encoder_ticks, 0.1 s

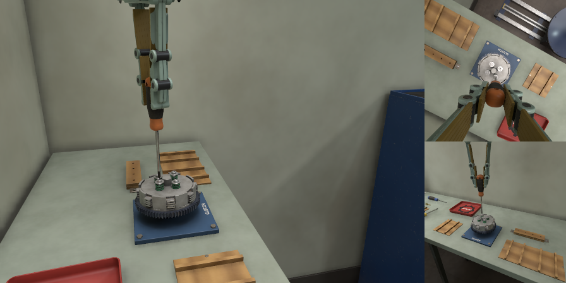R joints -1 32 99 -1 49 121, 800 8 278, 0 -1 -100, -87 50 -1, 31. Torso joints 153. Base. Camera 429 524 395, 41 -85 -32, -90 -44 0
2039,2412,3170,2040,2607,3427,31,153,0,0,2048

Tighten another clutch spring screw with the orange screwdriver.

2042,2414,3166,2049,2610,3187,21,153,0,0,2048
